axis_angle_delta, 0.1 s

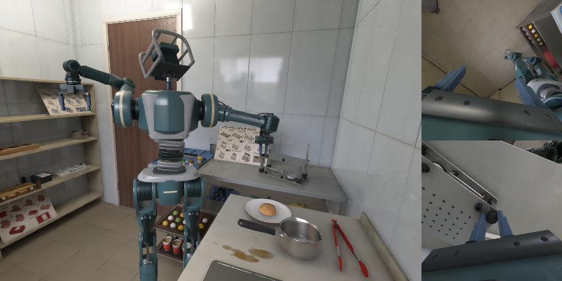R 180 -618 142, -1 0 -100, 4 100 0, 25. L 154 472 425, 0 0 -100, 0 -100 0, 110. Base. Camera -1057 14 519, 95 -21 -22, -21 -98 3

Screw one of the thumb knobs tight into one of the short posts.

right position: 0.0 0.0 0.0; rotation: -0.12 -0.07 -0.99 0.6; gripper: 3.5
